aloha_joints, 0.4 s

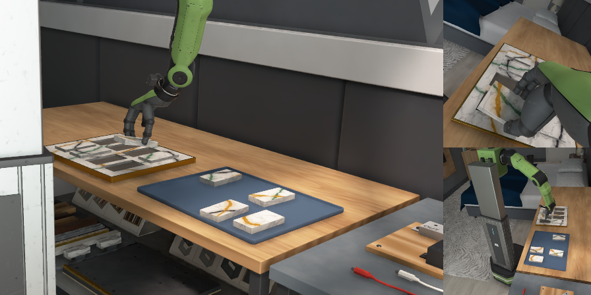R joints -65 63 88 22 58, 134 -429 101, -5 21 -98, 97 23 -1, 49, tips 15 15 124, 23 79 125, 5 79 125, -10 43 56. Torso joints 902. Base. Camera -1355 168 518, 84 -48 -26, -48 -87 5
[-1.129, 1.095, 1.535, 0.383, 1.011, 0.51, 0.015, 0.015, 0.124, 0.023, 0.079, 0.125, 0.005, 0.079, 0.125, -0.010, 0.043, 0.056, 0.902, 0.000, 0.000, 0.000]

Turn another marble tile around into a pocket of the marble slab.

[-1.128, 1.094, 1.530, 0.388, 1.011, 0.36, 0.018, 0.059, 0.109, 0.021, 0.056, 0.120, 0.005, 0.057, 0.118, -0.010, 0.043, 0.056, 0.902, -0.005, 0.000, 0.084]
